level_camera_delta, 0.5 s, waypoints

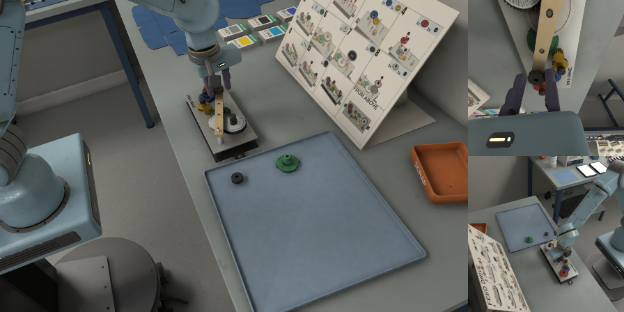R -113 504 685, 1 100 0, -89 1 -46, 33. Base. Camera 589, -9 73 68, 99 12 0

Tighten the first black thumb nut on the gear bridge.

R513500491500380499500 B500500500
